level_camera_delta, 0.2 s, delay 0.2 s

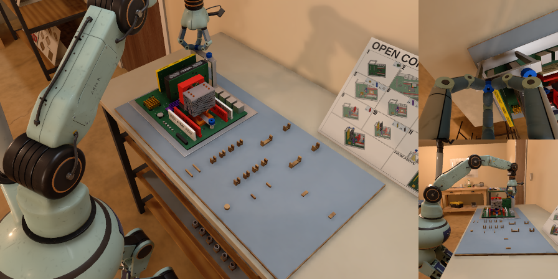R -64 601 1036, 0 100 1, -22 0 -98, 14, tips 0 -14 131, 13 7 132, -14 7 131. Base. Camera 726, -3 71 70, 100 4 0

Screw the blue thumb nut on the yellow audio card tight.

R500499500500486500505t500496500i503502500m497501500 B500500500
